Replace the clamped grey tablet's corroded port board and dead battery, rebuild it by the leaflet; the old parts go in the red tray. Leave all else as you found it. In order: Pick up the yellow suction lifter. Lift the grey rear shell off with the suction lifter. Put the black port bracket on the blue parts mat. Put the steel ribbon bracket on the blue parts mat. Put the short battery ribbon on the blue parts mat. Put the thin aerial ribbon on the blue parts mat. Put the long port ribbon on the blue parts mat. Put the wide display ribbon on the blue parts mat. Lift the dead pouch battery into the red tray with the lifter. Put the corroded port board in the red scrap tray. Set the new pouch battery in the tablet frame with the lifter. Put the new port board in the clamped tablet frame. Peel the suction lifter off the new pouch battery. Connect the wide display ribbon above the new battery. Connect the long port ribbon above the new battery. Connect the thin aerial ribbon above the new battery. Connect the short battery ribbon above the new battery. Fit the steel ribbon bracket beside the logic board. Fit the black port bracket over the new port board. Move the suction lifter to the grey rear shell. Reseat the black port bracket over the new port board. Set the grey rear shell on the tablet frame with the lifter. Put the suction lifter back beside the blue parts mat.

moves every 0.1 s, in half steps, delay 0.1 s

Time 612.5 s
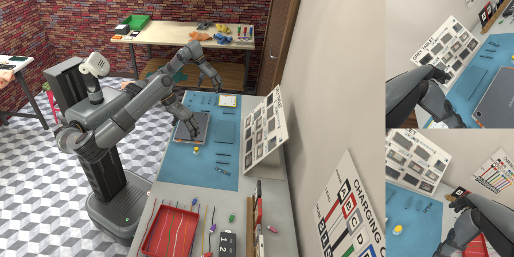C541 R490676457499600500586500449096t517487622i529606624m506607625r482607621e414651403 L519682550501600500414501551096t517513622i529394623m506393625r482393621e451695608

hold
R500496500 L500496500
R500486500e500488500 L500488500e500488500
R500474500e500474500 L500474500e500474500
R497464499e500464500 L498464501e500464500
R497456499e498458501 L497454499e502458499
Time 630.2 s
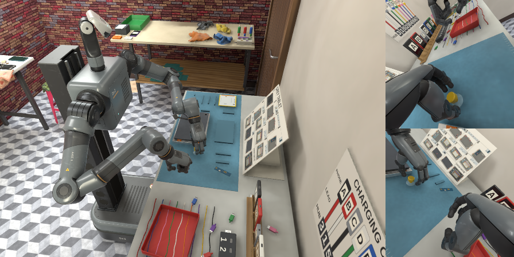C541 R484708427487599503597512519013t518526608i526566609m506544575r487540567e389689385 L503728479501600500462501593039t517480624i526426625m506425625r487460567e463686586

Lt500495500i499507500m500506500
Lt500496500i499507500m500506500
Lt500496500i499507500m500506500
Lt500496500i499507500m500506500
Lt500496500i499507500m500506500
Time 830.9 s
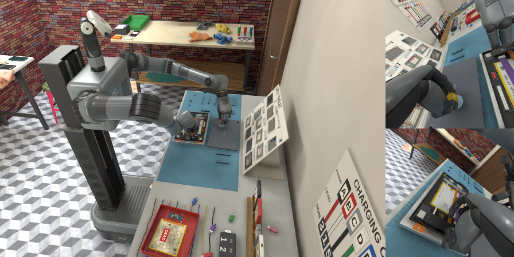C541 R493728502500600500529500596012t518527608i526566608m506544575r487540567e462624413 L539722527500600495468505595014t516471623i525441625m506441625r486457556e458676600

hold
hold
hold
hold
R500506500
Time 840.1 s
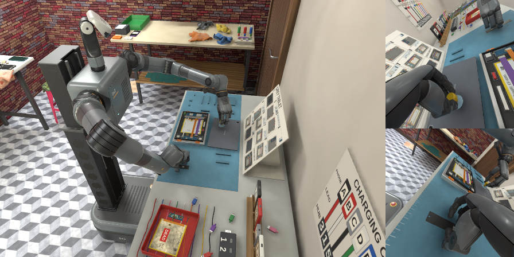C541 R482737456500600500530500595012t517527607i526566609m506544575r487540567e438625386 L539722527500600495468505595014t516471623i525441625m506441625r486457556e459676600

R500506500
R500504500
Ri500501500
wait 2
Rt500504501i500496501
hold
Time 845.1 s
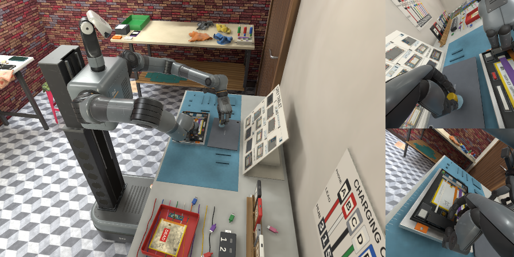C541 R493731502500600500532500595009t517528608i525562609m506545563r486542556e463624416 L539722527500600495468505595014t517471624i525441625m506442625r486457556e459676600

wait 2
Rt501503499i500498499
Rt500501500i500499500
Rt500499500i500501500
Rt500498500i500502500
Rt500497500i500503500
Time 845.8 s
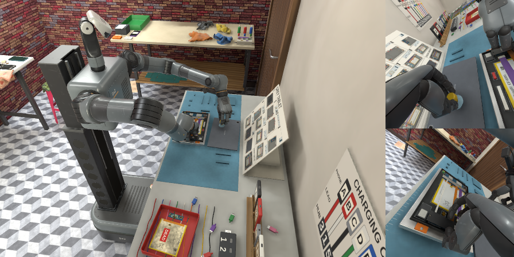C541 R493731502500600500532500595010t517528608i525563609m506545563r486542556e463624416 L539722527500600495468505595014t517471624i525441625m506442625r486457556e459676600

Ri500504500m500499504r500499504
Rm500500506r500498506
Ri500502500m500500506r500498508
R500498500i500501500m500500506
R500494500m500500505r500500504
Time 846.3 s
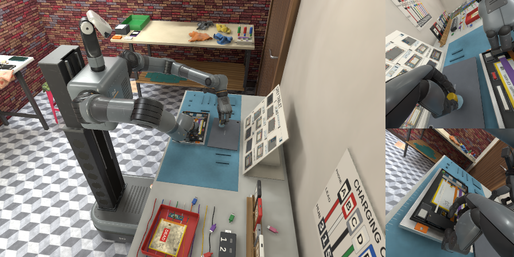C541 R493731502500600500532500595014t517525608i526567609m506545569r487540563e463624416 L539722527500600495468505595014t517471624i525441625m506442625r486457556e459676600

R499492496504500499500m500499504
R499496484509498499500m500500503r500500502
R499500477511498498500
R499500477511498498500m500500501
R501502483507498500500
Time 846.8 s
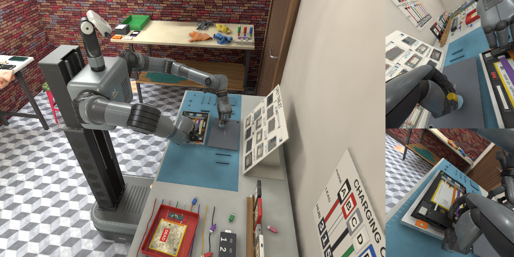C541 R493730498501600506531494595014t517525608i526567609m506544575r487540566e460629407 L539722527500600495468505595014t517471624i525441625m506442625r486457556e458676600

R500506493 Lt504466486
R500512500
R500516500
R500518500
R501520497i500501501
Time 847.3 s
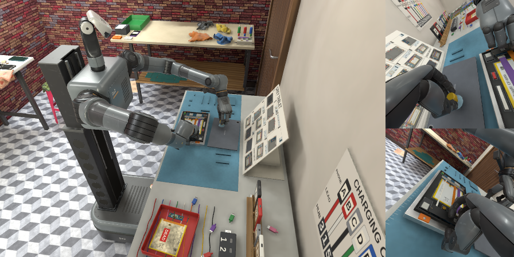C541 R494732497501600509530491595014t517525608i526567607m506544575r487540567e459632405 L539722527500600495468505595014t516471623i525441625m506441625r486457556e458676600

R499522496
Ri500502503
R499510496i500502505
R499494496
R499480496i500503505 L502500499
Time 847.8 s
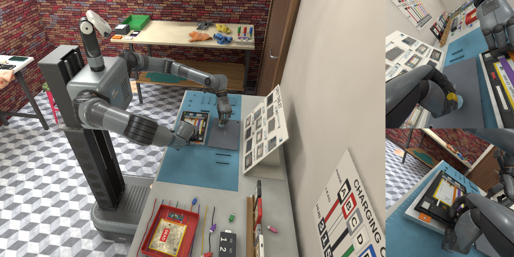C541 R493732497501600509531491595014t517525608i526567607m506544575r487540567e459632405 L539722527501600495468505595014t516471623i525441625m506441625r486457556e458676600

R501472497
R500474500i500500499
R498486501i500499498
hold
Ri500499499
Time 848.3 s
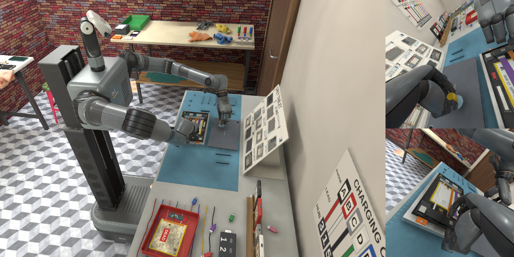C541 R493727497501600509531492595015t517525608i526568609m506544575r487540567e458627406 L539722527500600495468505595014t516471623i525441625m506441625r486457556e459676600

hold
R500486500
R501458494
R504448488500504500500
R506460479499514503500
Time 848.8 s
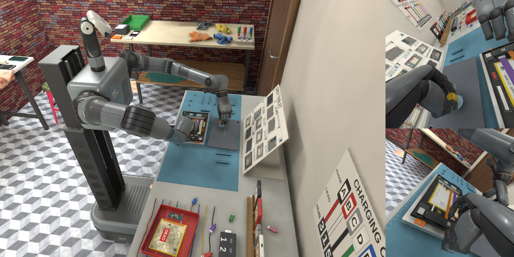C541 R494721496501600509531492595014t517525608i526568609m506544575r487540567e456620405 L539722527500600495468505595014t516471623i525441625m506441625r486457556e459676600

R505476475498524504500
R506488477498530504500
R506496477497532507500
R508498473497534507500
R511498469496534505500
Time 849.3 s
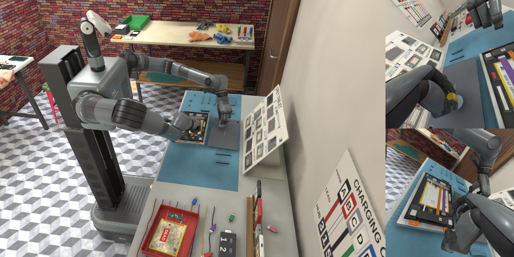C541 R496717489498600507554495584014t517525608i526568609m506544575r487540567e452615402 L539722527500600495468505595014t516471623i525441625m506441625r486457556e459676600

R510500465494534506500e488480501
R508500466494534506500e491478504
R510498467496534505500e491482501
R510498467496534505500e491488497
R511500466496534505500e490494492
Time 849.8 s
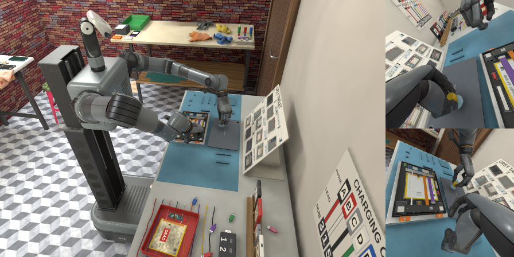C541 R498716480495600504579502562014t517525608i526568609m506544575r487540567e448611401 L539722527500600495468505595014t516471623i525441625m506441625r486457556e459676600

R511500466497534507500e491500489
R510500467497534507500e491502489
R508500466496534505500e490508485
R510500467496532505500e492512484 Lt506466486
R509500470496530505500e493514486
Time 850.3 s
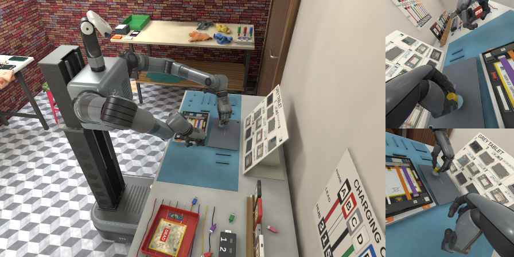C541 R501716471490599504594508533014t517525608i526568609m506544575r487540567e446612398 L539722527500600495468505595014t516471623i525441625m506441625r486457556e459676600

R506500477496524505500e495518484
R504500485497516502500e497514488
R503498493
hold
hold
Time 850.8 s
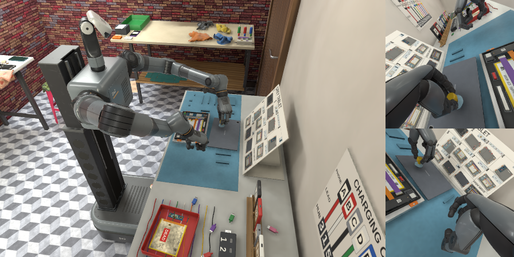C541 R502716466488599503598511517014t517525608i526568609m506544575r487540567e445615395 L539722527500600495468505595014t517471624i525441625m506442625r486457556e459676600

hold
L500510500
L499520503
L499520503
L500514500500498500500
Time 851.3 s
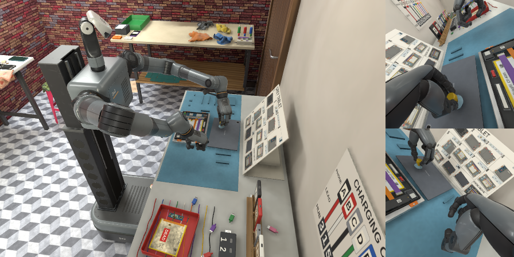C541 R502716466488599503598511517014t517525608i526568609m506544575r487540567e445615395 L539725527500600495468505595014t517471624i525441625m506442625r486457556e458677600

L500512500
L499510498
Lt506461482i498523490m500516491
Lt506457479i498525489m500518490
L498504501t507454475i497527487m500520489
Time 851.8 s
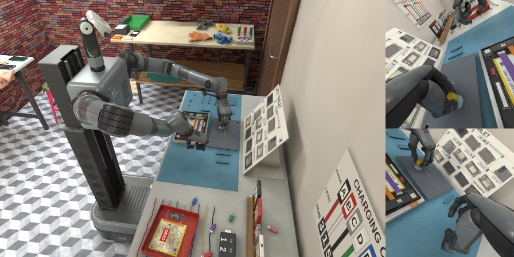C541 R502716466488599503598511517014t517525608i526568609m506544575r487540567e445615395 L539726527501600495467505594014t517471623i525441625m506442624r486457556e458677600

L498500501
L500494500
L499484498
L497460499t506460481i498524489m500518491
L489444502t506466486i498521491m500515493
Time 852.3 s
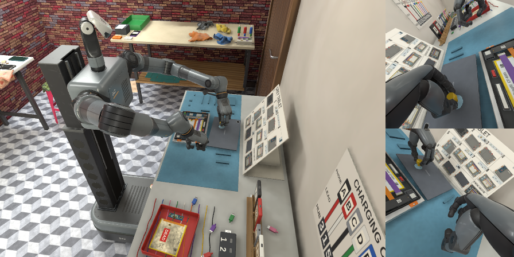C541 R503716466488599503598511517014t517525608i526568609m506544575r487540567e445615395 L539722527500600495467505594013t516471623i525440625m506441625r486457556e458676601

L459454510
L424476519500498500500t506464484i498522490m500516491
L406492524t506460481i498524489m500518490
L401496525498498501500t507456477i497526487m500520488
L403500524498496501500t507454475i497528486m500521488
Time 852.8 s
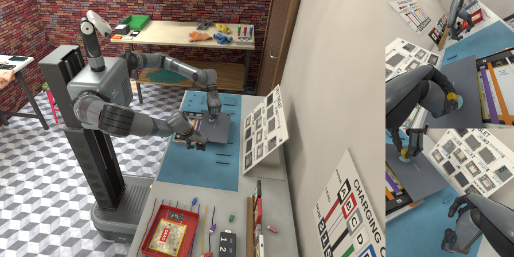C541 R502716466488599503598511517014t517525608i526568609m506544575r487540567e445615395 L519715532501600495466505594014t517471623i525440625m506441625r486457556e444670614

L403502524e425452550
L406500524500498500500e424438545
L409502522e431430536
L431514515499498503500
L458522509
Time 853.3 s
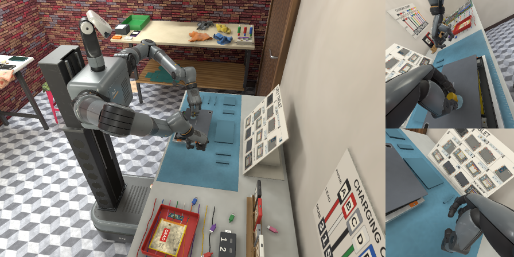C541 R502716466488599503598511517014t517525608i526568609m506544575r487540567e445615395 L495717538501600495463505593013t516471623i525441625m506441625r486457556e425655625

R501500497 L483516504
hold
R500500500
hold
R499502506
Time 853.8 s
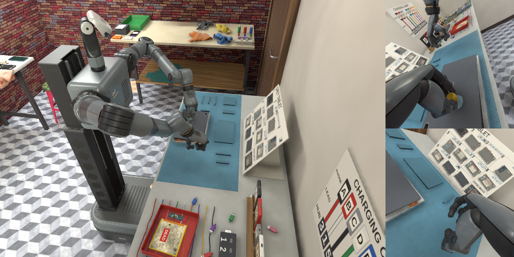C541 R502716466488599503598511517014t517525608i526568609m506544575r487540567e445615395 L493719538501600495463505593013t516471623i525441625m506441625r486457556e423654625

R495504532506504501500t501503499i500497499m500500499r500500499 L501502504496498498500
R490506562509508503500t500501500i500499500m500500499r500500501 L502506506495494496500
R486508584513512506500t501503499i500497499r500500499 L501508504496496498500
R483510598515514504500t500499500i500500501m500500501r500500501e549526545 L498506501
R484512602517514503500m500500501e550528551 L500504500500500500500
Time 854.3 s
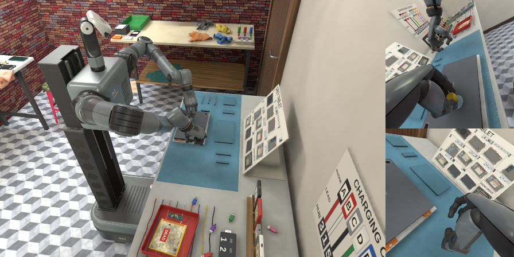C541 R499718484485598513599513510011t518527607i526565608m506544574r487540566e454620402 L493720539502600492461508592013t516471623i525441625m506441625r486457556e421654626

R484510602517514503500e548534555 L502504499503500501500
R482510603518514505500i500501500e545540557
R482512603518514505500e541542559 L499502498503500501500
R484512599518514505500
R484514592517514503500
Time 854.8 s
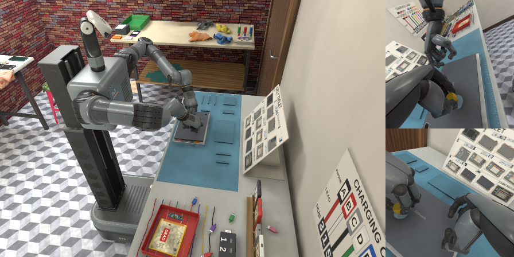C541 R494721513484594531598517499013t518526607i526566609m506544575r487540567e466630418 L493721538502600494461506592013t516471623i525441625m506441625r486457556e422655625

R488522568511510502500
R492530546e516532542
R495522522e508516523 Lt509455476
hold
hold
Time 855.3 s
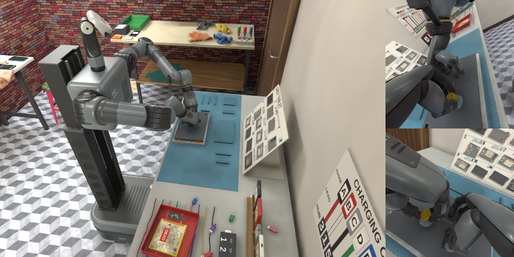C541 R492726524484592536598519496013t518526607i526567609m506544575r487540567e469638426 L493721538502600494461506592013t517471623i525441625m506441625r486457556e422655625

hold
hold
hold
R501508504
R503518508
R501520509
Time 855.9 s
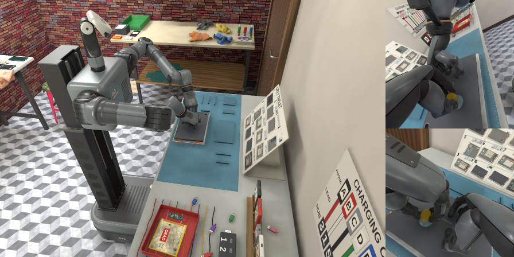C541 R492727525484592536598519496013t518526607i526567609m506544575r487540567e470639427 L493721538502600494461506592013t517471623i525441625m506441625r486457556e422655625

R500516507
R499516503
R500516500
R497518499 L500500500
R497522499 L500496500
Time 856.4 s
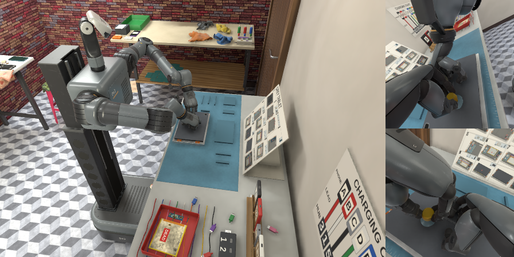C541 R493731526485592536598517496012t518526607i526564607m506544575r487540567e470642428 L493721538502600494461506592013t517471623i525441625m506441625r486457556e422655625

Ri500503503 L500494500
R493520497i500505505 L502490499
L502486499
Ri501506506 L502482499
Rt500501501i501507507 L502480499
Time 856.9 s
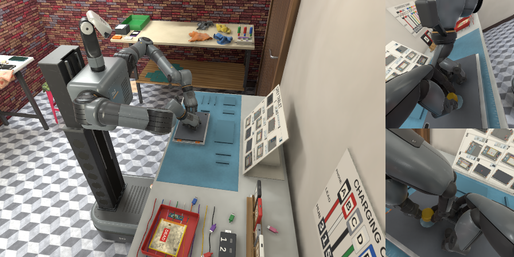C541 R494731526486592537599516496011t518526607i525563606m506544575r487540567e470643428 L493720538501600494461506592013t517471623i525441625m506441625r486457556e422654625

Ri501508507 L500486500
L501496502
Ri501508506 L504500502t507460480i498525488m500518490
Ri501509506 Lt506466485i498521491m500515492
Lt506466486
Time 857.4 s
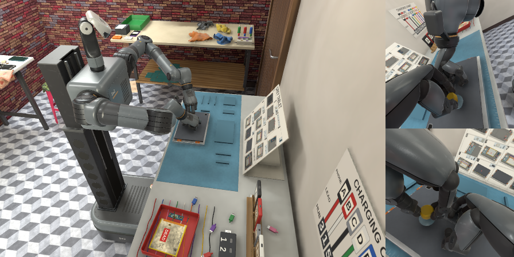C541 R493731526487592537599516496011t518527608i526564608m506544575r487540567e470643428 L492718538502600494461506592014t517471623i525441625m506442625r486457556e422652626

Ri501510507 Lm500514493
hold
Ri501510507 L504502502
Ri501511506 L507502503
Ri501511506
hold
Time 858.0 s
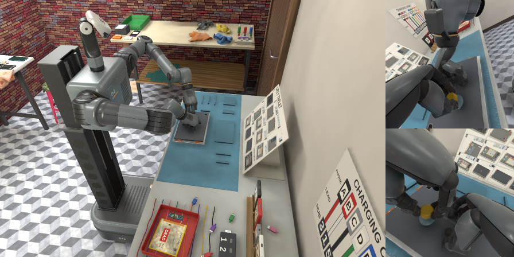C541 R493731526487592537599516496011t518527608i526565609m506544575r487540567e470643428 L493717538502600494461506592014t518471624i525440625m506442625r486457556e422653625

Ri501512506
hold
R498526501
R498530501i501512506 L503498501
R498534501i501513506
R497538499 L504500502
R497538499i501514507 L505502504501500502500
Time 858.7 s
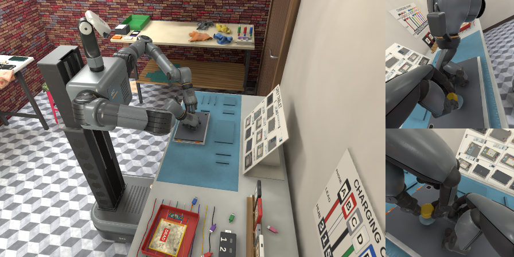C541 R493731526488592537599515496011t518527608i526564607m506544575r487540567e470644428 L492717538502600494461506592014t518471624i525440625m506442625r486457556e422652626

R496538501i501515508e502512511
R496534501t499499499e502506511 Lt504466486
R496526501i501516509
R497520499
R497514499i501516508
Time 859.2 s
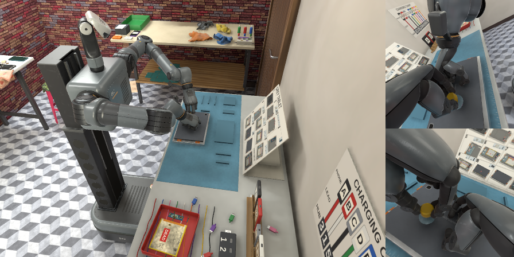C541 R493731526487592537599515496012t517526607i526565609m506544575r487540567e470642428 L492717538502600495461505592014t517471624i525441625m506442625r486457556e423652626

R498508501t500500501
R501504502
R503494498
R505482489i501511503
R504480488i500506501
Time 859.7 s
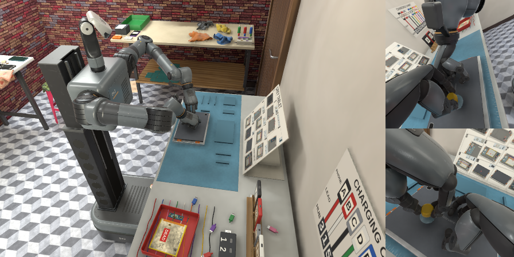C541 R493728525485592536598518496019t517526608i527578615m506544575r487540567e470640427 L493717539502600495461505592014t517471624i525441625m506442625r486457556e422652626

R500488493i499494497 L501500497
Ri499488495e500490500
Ri499489495
R500500500i499493497
hold
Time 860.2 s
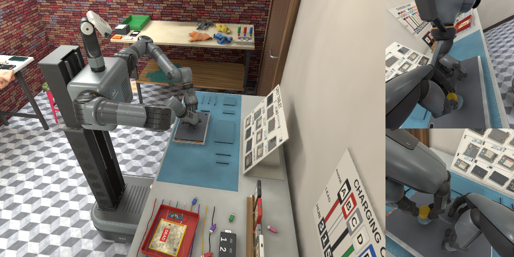C541 R493726524484592536598519496014t517526608i526568610m506544575r487540567e469638426 L493717539502600495461505592014t517471624i525441625m506442625r486457556e423652626

L499500498
L496500498
hold
R501500502 L497500502
hold
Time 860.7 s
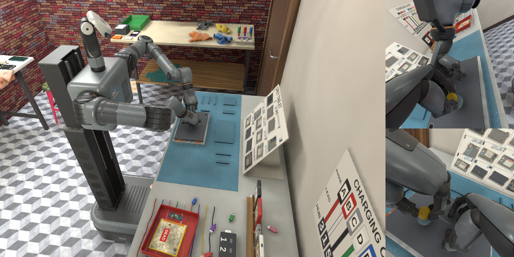C541 R493726524484592536598519496013t517526608i526567609m506544575r487540567e469638426 L493717539502600495461505592014t517471624i525441625m506442625r486457556e422652626

hold
R500468500 Lt504467487i499520492m500513494
R499438496 Lt503470488i499518492m500512494
R499434469497498499500e483442471 Lt503472490i499517493m500511495
R500444442494496499500e473440456 L501498494t503473491
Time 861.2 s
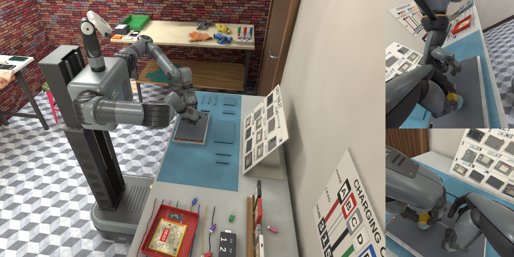C541 R493716521484592535598518496013t517526608i526566609m506544575r487540567e467630423 L492717539501600495461505592014t517471624i525440625m506441625r486457556e422652626

R503468417492494498500e464456435 L504490473t503475491i499516494m500510495
R504490401492492498500e457472428 L508484447
R505498396491490497500e451478427 L515488421t503475492
R503500392489490498500e445480428 L517494402t503476492i499515494
R503500395490492499500e441482433 L518498397499502498500t504475491i499516494
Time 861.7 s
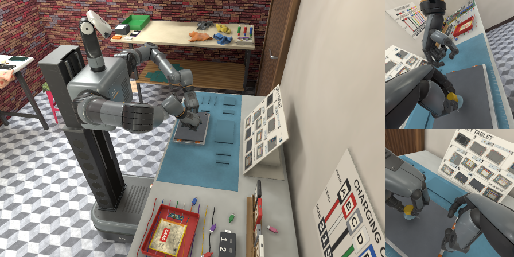C541 R494712498485595527599515502013t517526608i526566609m506544575r487540567e458622407 L495715525501600495461505592015t516472624i525441625m506441625r486457556e430662622

R503500395489492498500e436482437 L519500394t504471490i499517494m500511495
R503500395489492498500e434484443 L516500394t504469488i499519493m500513494
R503500395490492499500e431488447 L515498396500502500500t504468487i499520492m500513493
R503500395489492498500e430490453 L518498397
R503500395491492497500e429490461 L518502400
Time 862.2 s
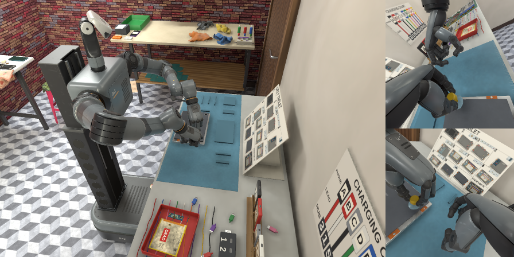C541 R495712465486598516599513508013t517526608i526566609m506544575r487540567e436617387 L501714493501600495463505593014t516471624i525441626m506441624r486457556e455683598

R503500395492492498500e427504462 L514522416499500498500
R503498395489492498500e424514461 L510542438
R501498396489492498500e426518468 L505552468
R501500401489492498500e434514476 L502552492
R504500418492492498500e448512484 L501538502t504471489i499518492m500512494
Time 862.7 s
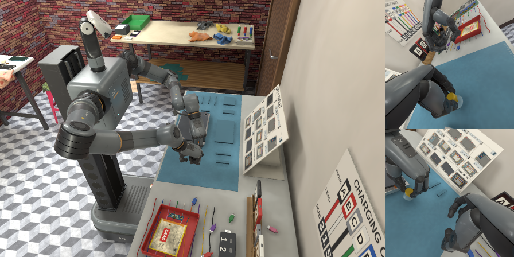C541 R496711436487599506598512515013t517526608i526566609m506544575r487540567e415620377 L503725478501600495463505593014t516471624i525441626m506441624r486457556e460690586

R504500440493494500500e466512489 L501520504t504477493i499515494m500509496
R501500466e482504495 L501510502
L500506500
L498504501t503476492
hold
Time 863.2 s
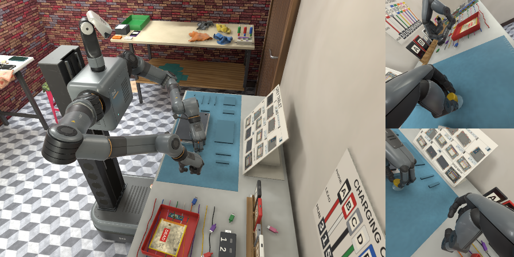C541 R496711427487599503598512517013t517526608i526566609m506544575r487540567e410621376 L503728479502600495463506593015t517472624i525441625m506441624r486457556e459691586

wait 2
Lt502482495i499511496m500506497
Lt501494499i500504499m500502499
Lt500501500i500499500m500499500
Lt500501500i500499500m500499500
Lt500502500i500498500m500498500
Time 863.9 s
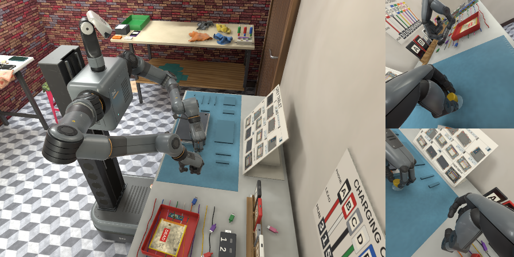C541 R496711428487599503598512517013t517526608i526566609m506544575r487540567e410621376 L503728479502600494463506593017t517473624i525440626m506440625r486457556e459691586

Lt500502500i500498500m500498500
Lt500505499i501493499m500493499r500501502
Lt500509499i501488499m500488500r500501505
Lt500506499m500489500r500500506
Lt500502500r500501505
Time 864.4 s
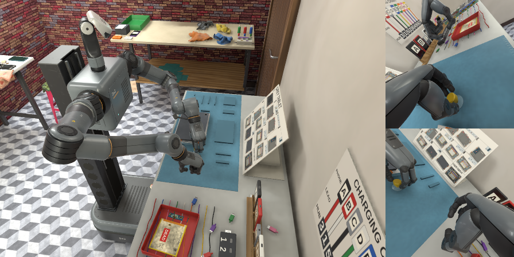C541 R496711428487599503598512517013t517526608i526566609m506544575r487540567e410621376 L503728479502600495463506593033t517480623i526430625m506431624r487458559e459691586

Lr500501505
Lr500501504
L500496500r500501504
L500478500
L501458502
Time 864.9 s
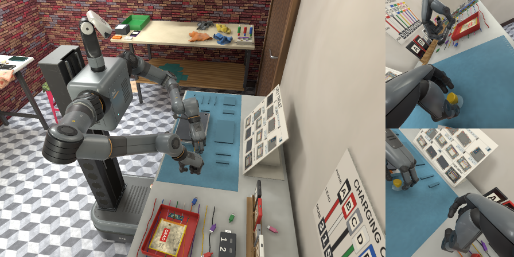C541 R496711428487599503598512517013t517526608i526566609m506544575r487540567e410621376 L503727479502600495463506593038t517481623i526426625m506426625r487459566e459690586

L503444508
L505440516
L511440531
L517446544
L516458542
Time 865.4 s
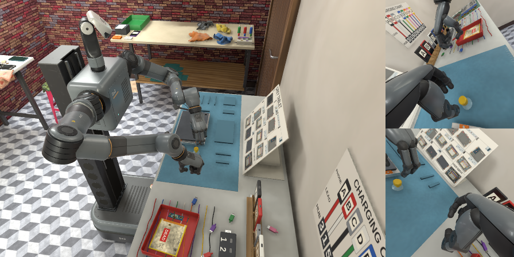C541 R496712427487599503598512517013t517526608i526566609m506544575r487540567e410621376 L504714482502600494463506593038t517480623i526426625m506426625r487460567e461685589

L511470531
L507484517
hold
hold
hold
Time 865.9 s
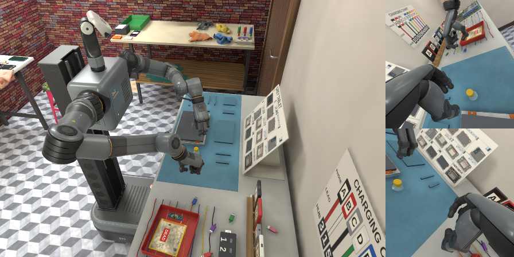C541 R496711428487599503598512517013t517526608i526566609m506544575r487540567e410621376 L507707490502600494463506593038t517480623i526426625m506426625r487460567e461681594

hold
hold
hold
hold
hold
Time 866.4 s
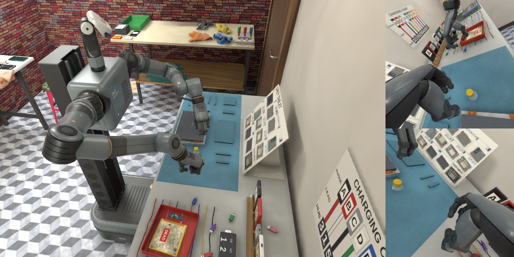C541 R496711428487599503598512517013t517526608i526566609m506544575r487540567e410621376 L507707490502600494463506593038t517480623i526426625m506426625r487460567e461681594

hold
